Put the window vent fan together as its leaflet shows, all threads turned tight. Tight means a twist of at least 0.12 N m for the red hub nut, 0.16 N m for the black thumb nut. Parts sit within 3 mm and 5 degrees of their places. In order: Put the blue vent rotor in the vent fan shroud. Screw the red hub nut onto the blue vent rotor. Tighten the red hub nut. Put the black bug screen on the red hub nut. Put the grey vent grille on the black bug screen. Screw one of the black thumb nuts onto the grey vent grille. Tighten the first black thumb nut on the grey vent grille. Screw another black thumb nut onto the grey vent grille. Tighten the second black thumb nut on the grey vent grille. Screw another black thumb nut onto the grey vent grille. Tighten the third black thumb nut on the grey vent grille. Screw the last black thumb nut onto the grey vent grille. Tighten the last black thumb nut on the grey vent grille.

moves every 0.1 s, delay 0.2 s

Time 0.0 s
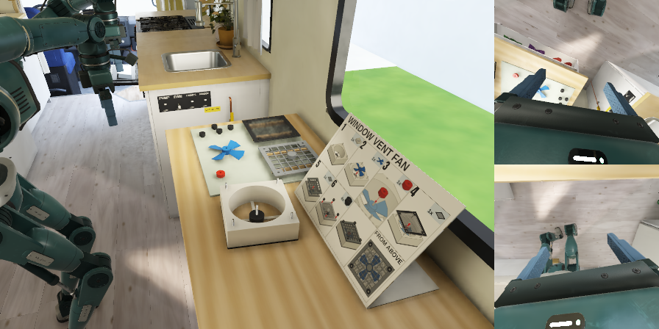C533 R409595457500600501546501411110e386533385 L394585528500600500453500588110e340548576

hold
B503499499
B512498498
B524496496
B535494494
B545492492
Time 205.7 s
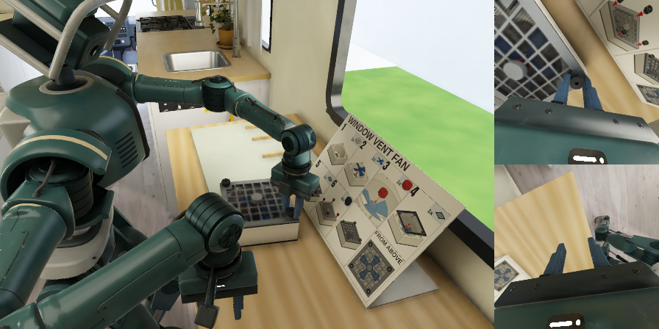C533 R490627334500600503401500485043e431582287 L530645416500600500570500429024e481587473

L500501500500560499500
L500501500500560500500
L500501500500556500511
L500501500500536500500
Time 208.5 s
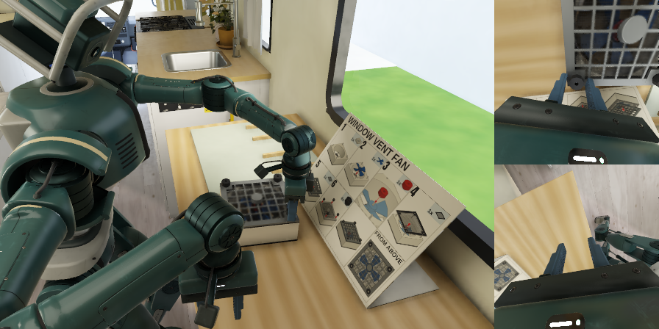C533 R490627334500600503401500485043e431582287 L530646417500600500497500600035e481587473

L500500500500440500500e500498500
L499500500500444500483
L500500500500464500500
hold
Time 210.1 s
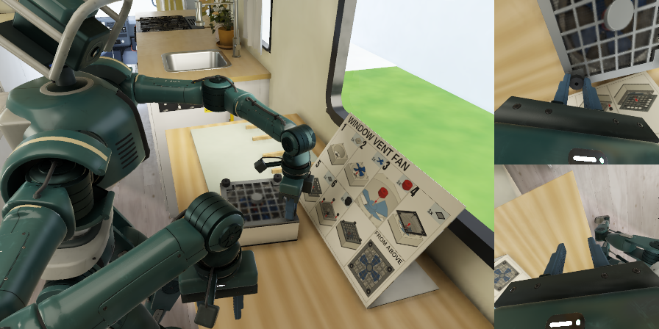C533 R490626334500600503401500485043e431582287 L530646417500600500544500590024e481587473

L500500500501560499500
L500500500500561499500
L500500499500561499500e501499499
L500500499500560499500
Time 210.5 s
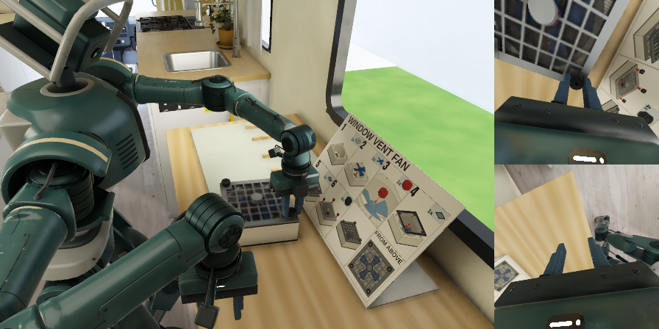C533 R490627333500600503401500485043e431583287 L530646417500600500598500521024e481587473

L500500499500561499500
L500500499500561499500e500498501
L500500500500561499500
L500501500500560500500
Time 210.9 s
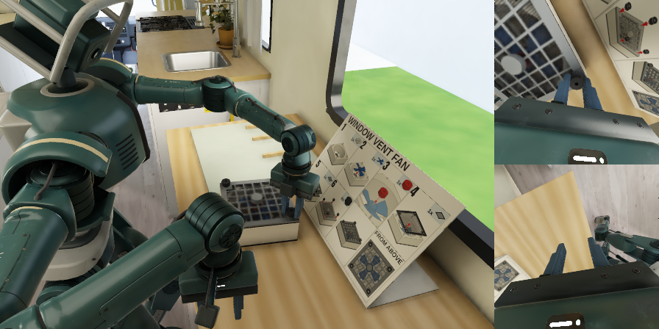C533 R490627334500600503401500485043e431583287 L530646417500600500584500446024e481587473

L500501500500560500500
L500501500500560500500e500500500
L500501500500561500500
L500501500500557500511
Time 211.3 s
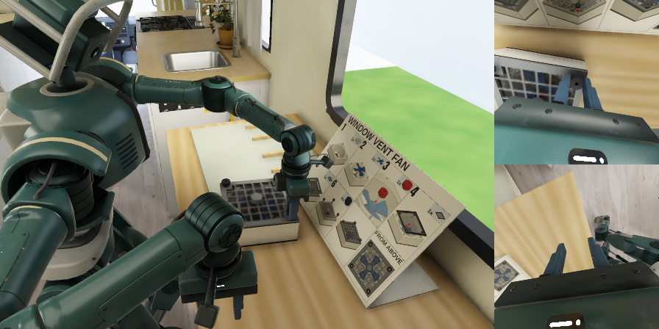C533 R490627334500600503401500485043e431582287 L530646417500600500510500401024e481587473

L500501500500535500500
L500500500500513500500
hold
hold
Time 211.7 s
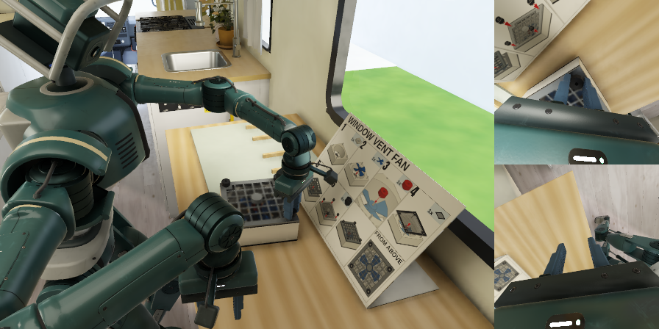C533 R490627334500600503401500485043e431582287 L530646416500600500439500421024e481587473

hold
hold
hold
hold
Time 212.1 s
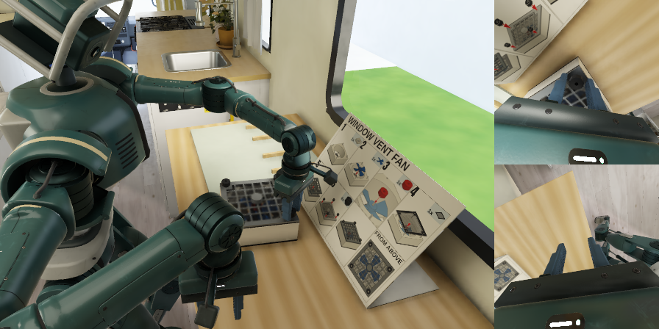C533 R490627334500600503401500485043e431582287 L530646416500600500438500422035e481588473

hold
L500500500500475500500e499497502
L500500500500451500500
L500500500500442500500
L500501500500441500500e499499502
L500500500500440500500
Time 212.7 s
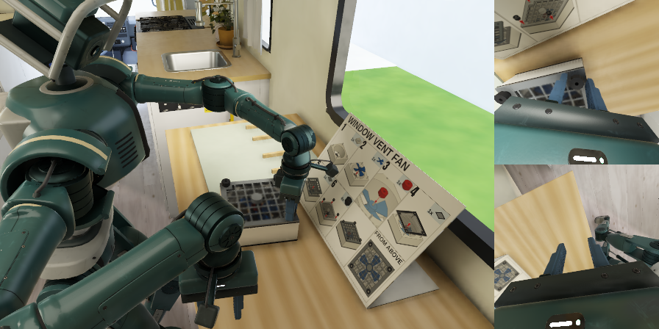C533 R490627334500600503401500485043e431582287 L530646417500600500479500402035e481587473

L500499500500440500500
L500500500499440500500e501498500
L500501500499441500500
L500500500500440501500
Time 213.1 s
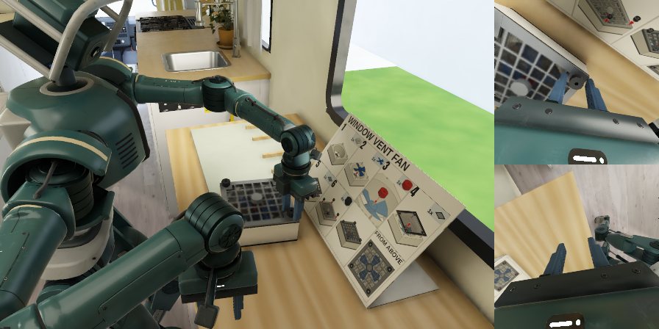C533 R490627334500600503401500485043e431582287 L530646416501600500563500422035e481587473

L500500500500440501500
L500500500500440500500e500498500
L499500500500441500500
L500500500500440500500
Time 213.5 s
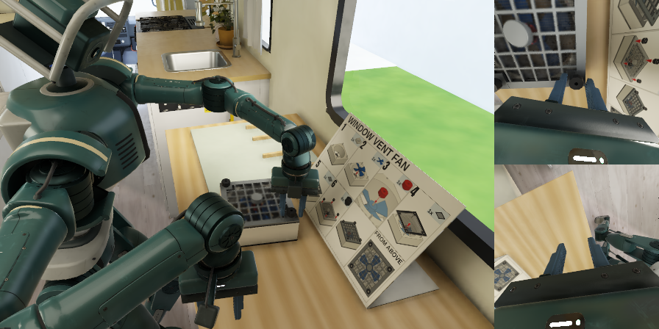C533 R490627334500600503401500485043e431582287 L530646416500600500600500500035e481587473

L500500500499440500500
L500500500499440500500e500497501
L500500500500441501500
L500500500500441501500
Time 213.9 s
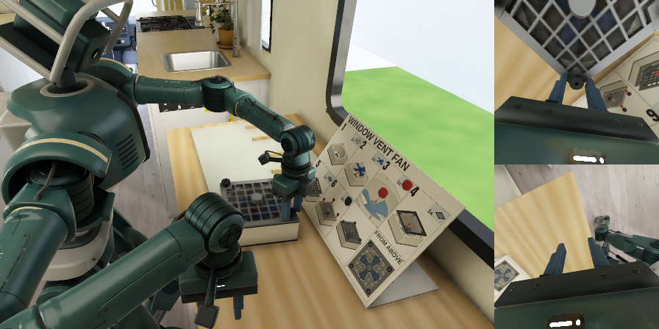C533 R490627334500600503401500485043e431583287 L530646417501600500563500577035e481587473

L499501500500441500500
L500500500500440500500e500498501
L500500500499440500500
L500499499499440500500
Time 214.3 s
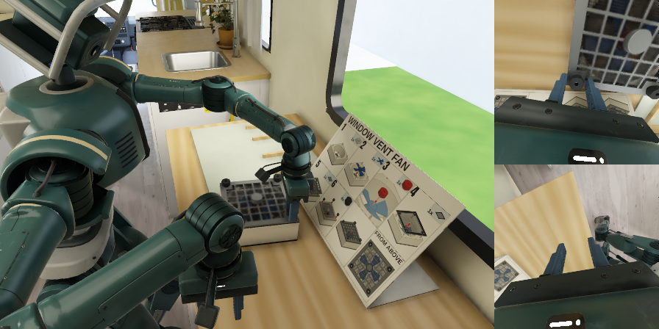C533 R490627334500600503401500485043e431581287 L530646417500600500480500598035e481587473

L500499500500441500500
L500500500500441501500e499498500
L500500500500440500500
L500501500500440500500
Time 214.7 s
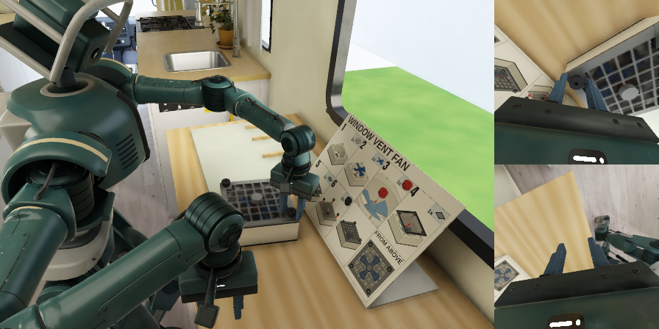C533 R490627334500600503401500485043e431583287 L530646417500600500412500547035e481587473

L500501500500445500483
L501500500500466500500e500497500
L500500500500487500500
hold
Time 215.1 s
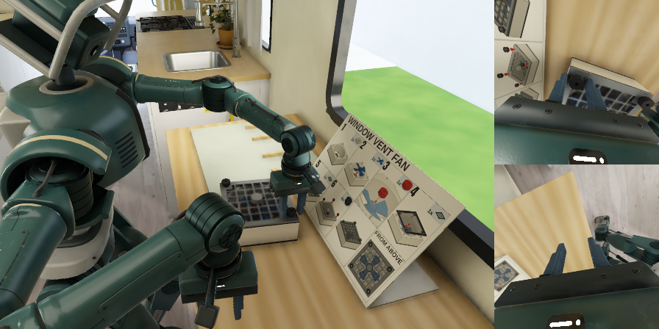C533 R490627334500600503401500485043e431581287 L530646417500600500406500467031e481587473

L500499500
hold
hold
L500499500500500500490
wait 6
L500498500
hold
hold
L500498500500524500500
L500498500500549500500
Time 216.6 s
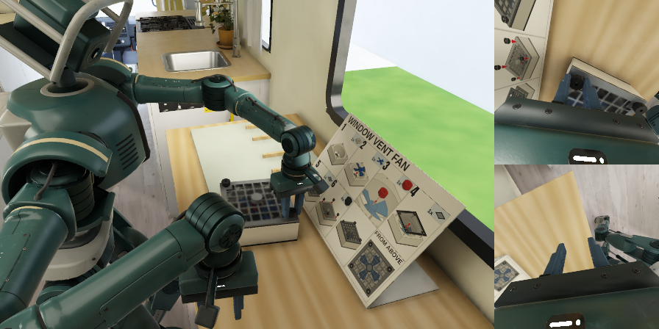C533 R490627334500600503401500485043e431583287 L530646416500600500407500463023e481586473

L500498500500558500500
L500498500500558500500e499498501
L500498500500559500500
L500499500500559500500
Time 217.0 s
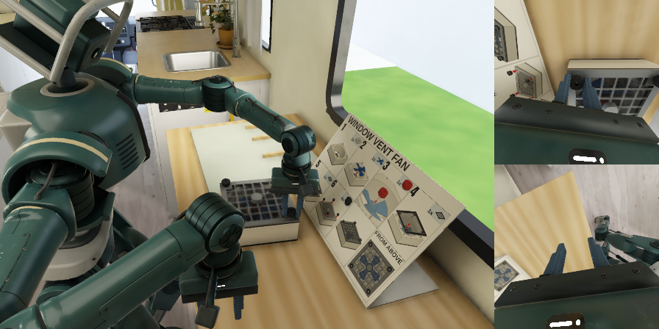C533 R490627334500600503401500485043e431583287 L530646417500600500402500518023e481587473

L500499500500559500500e500499500
L499498500500559500500
L499498500500558500500
L500499500500558499500e500498501
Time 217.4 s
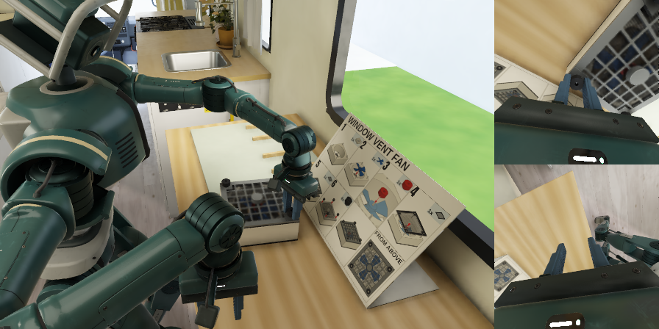C533 R490627333500600503401500485043e431582287 L530646417500600500451500587023e481587473

L500499500500559500500
L500499500500559500500
L500499500500559499500
L500498500500559499500e501497501
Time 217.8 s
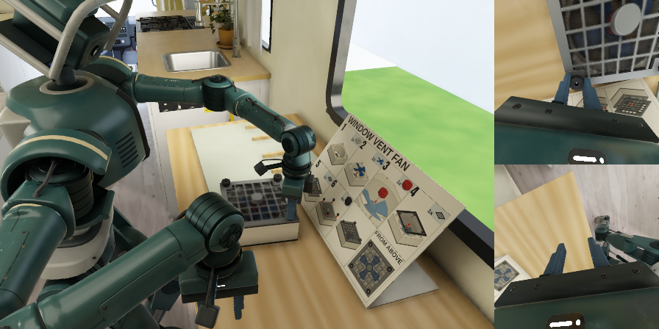C533 R490627334500600503401500485043e431581287 L530646417500600500534500594023e481587473

L500498500500559500500
L500499500500559500500
L500499500500559499500
L500499500500558499500e500499501
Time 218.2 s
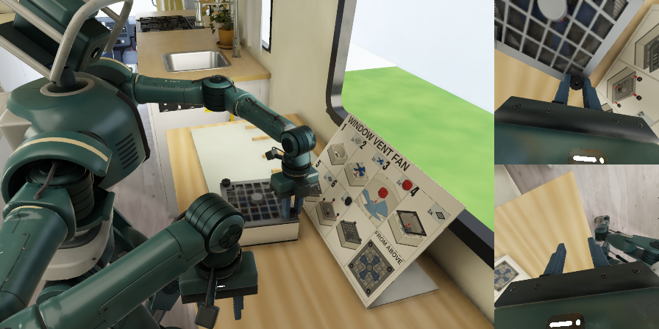C533 R490627334500600503401500485043e431583287 L530646417500600500594500534023e481587473

L500499500500558499500
L500499500500559499500
L500499500500559499500e500499502
L499499500500559499500
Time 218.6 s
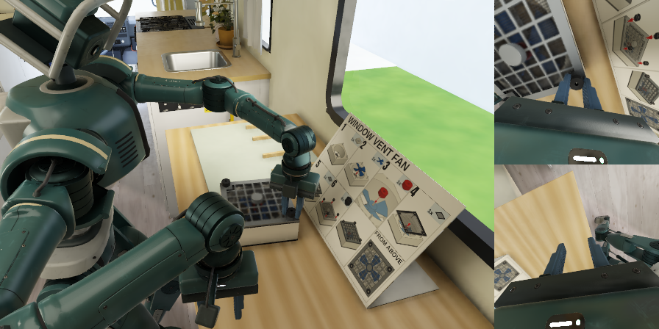C533 R490627334500600503401500485043e431581287 L530646417500600500592500460023e481587473

L499499500500559499500
L500499500500558499500e500499501
L500499500500558499500
L500499500500556499500
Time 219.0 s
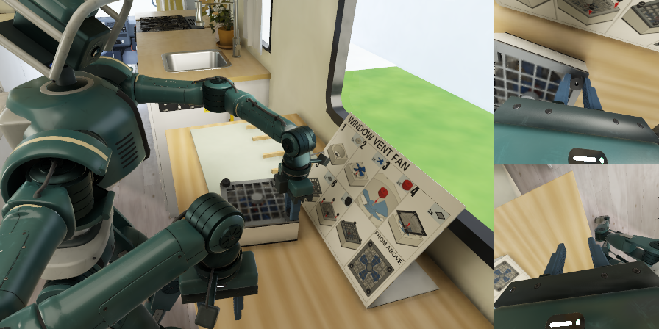C533 R490627333500600503401500485043e431582287 L530646416500600500517500402023e481588473

L500499500500540500500
L500499500499523500512e500497502
L500499500499510500500
hold
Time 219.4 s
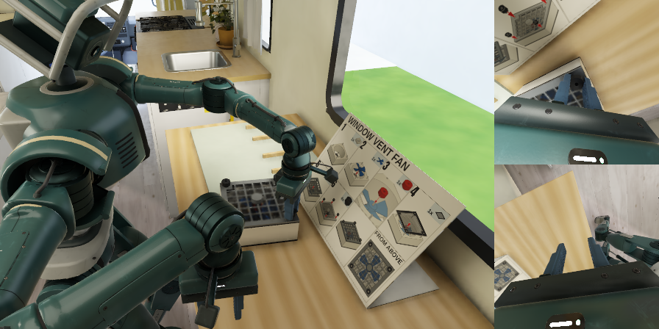C533 R490627334500600503401500485043e431582287 L530646416500600500445500416023e481588473

hold
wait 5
L500501500
hold
hold
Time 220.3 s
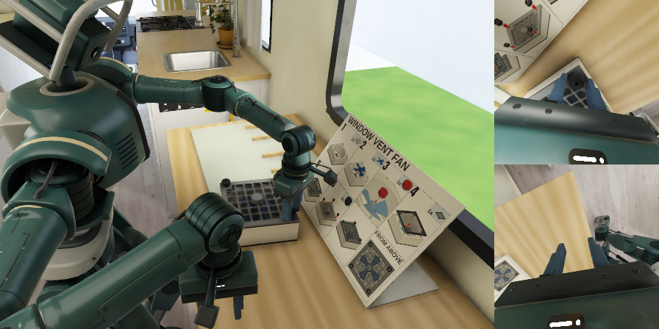C533 R490627334500600503401500485043e431582287 L530646416500600499438499422035e481587473

hold
L500500500500475500500
L500500500500451500500
L500500500500441500500e501499499
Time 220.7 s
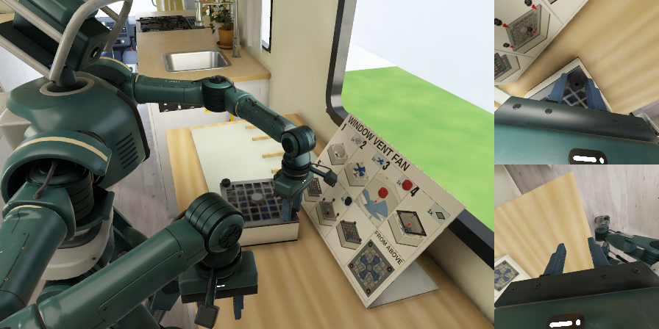C533 R490627334500600503401500485043e431582287 L530646416500600499438499422035e481587473

L500499500500440500500
L500499500500440500500
L500500500500441501500e500498498
L500501500500440501500
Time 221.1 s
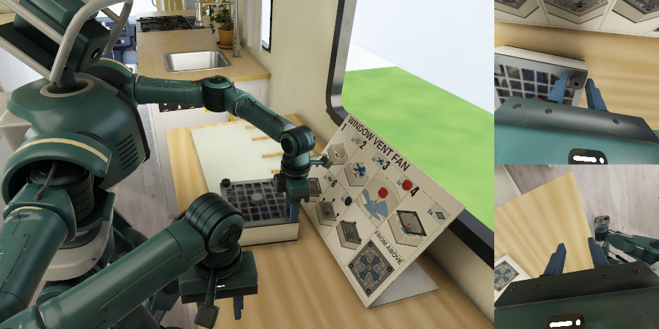C533 R490627334500600503401500485043e431583287 L530646416501600499513499401035e481587474

L500500500500440500500
L499500500500440500500
L500500500500441500500e499499501
L500500500500441500500
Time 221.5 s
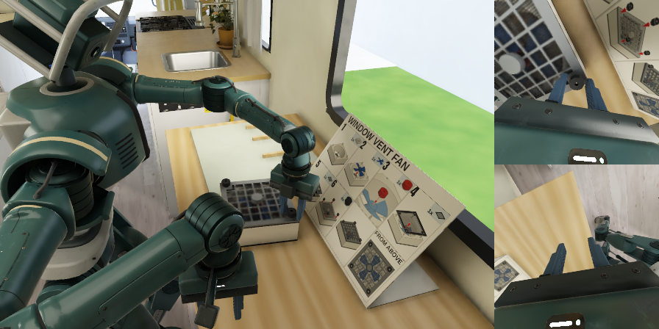C533 R490627334500600503401500485043e431582287 L530646416501600500590499457035e481587473

L500500500500440500500
L500500500499440500500e501498500
L500500500499441500500
L500499500500440501500
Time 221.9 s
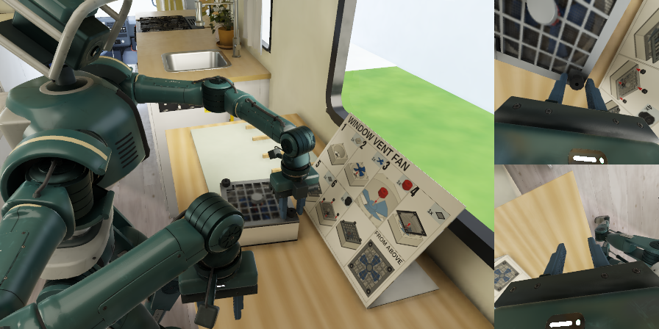C533 R490627334500600503401500485043e431582287 L530647416501600500590499543035e481587473

L500500500500440501500
L500500500500441500500e500497500
L500500500500441500500
L500500500499440500500
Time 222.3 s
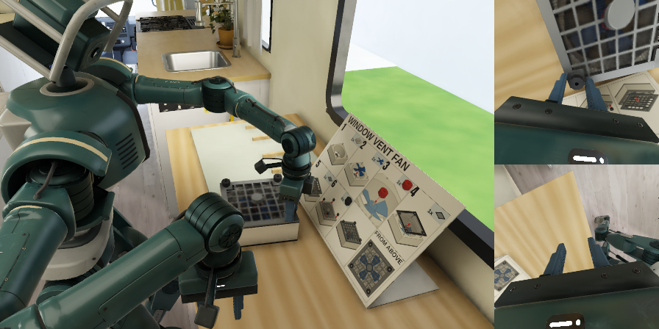C533 R490627334500600503401500485043e431582287 L530646416500600500534500594035e481587473

L499500500499440500500
L500500501500440500500e501499499
L500500500500440501500
L500500499500440500500
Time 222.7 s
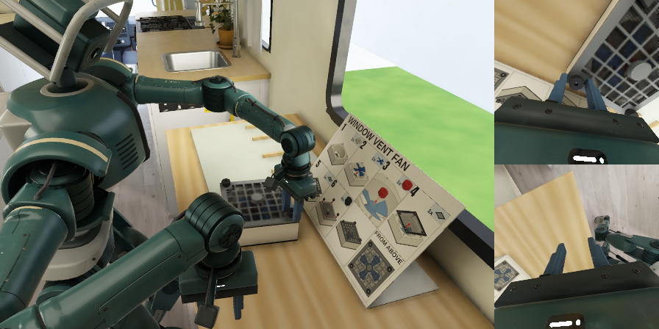C533 R490627334500600503401500485043e431583287 L530646417500600500440500580035e481587473

L500501500500441500500e499499502
L500500500499441500500
L500499500500445500485
L500500500500465500500
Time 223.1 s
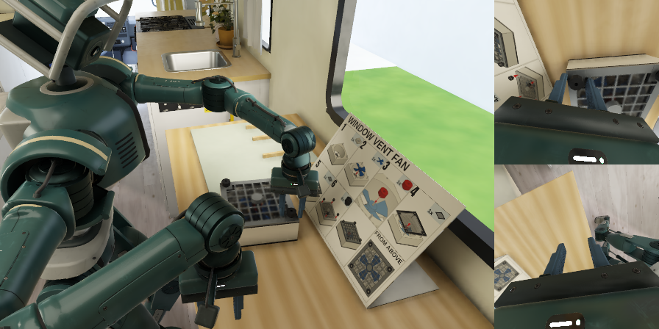C533 R490627334500600503401500485043e431582287 L530646417500600500400500504035e481587473

L500500500500487500500
L500500500
hold
L500500500500501500493
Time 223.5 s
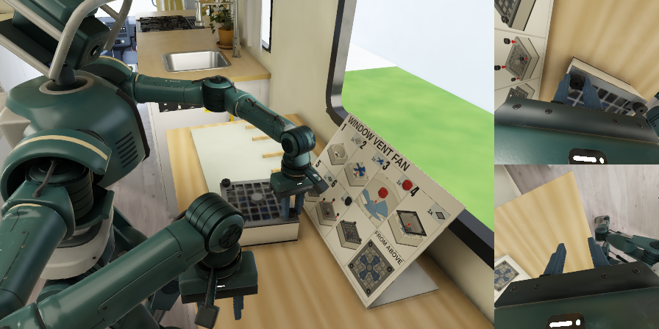C533 R490627334500600503401500485043e431582287 L530646416500600500407500462025e481587473

L500500500500500500504
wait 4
L500500500500524500500e500498500
L500500500500548500500
L500500500500557500500
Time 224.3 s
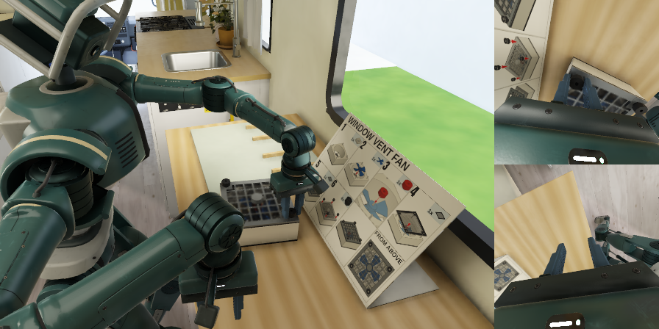C533 R490627334500600503401500485043e431582287 L530646416500600500407500462025e481587473

L500500500500557500500e500498500
L500500500500557500500
L500500500500557500500
L500500500500557499500
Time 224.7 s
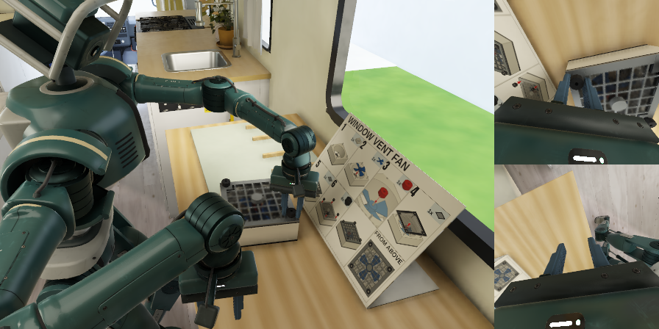C533 R490627334500600503401500485043e431582287 L530646416500600500407500537025e481587473

L500500500500557499500e500499501
L500500500500557500500
L500500500500558500500
L500500500500558500500e500498500
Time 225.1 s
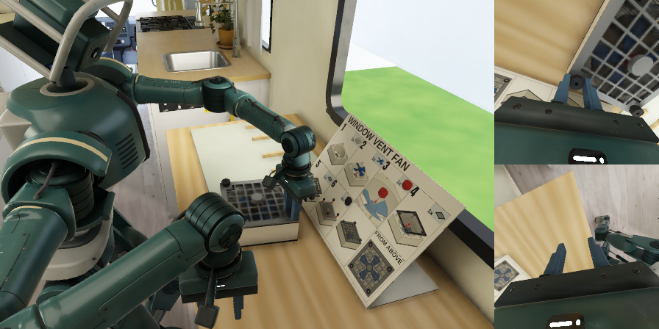C533 R490627334500600503401500485043e431582287 L530646416500600500467500594025e481587473

L500501500500557500500
L500501500500557499500
L500501500500557499500
L500501500500557500500e499499501
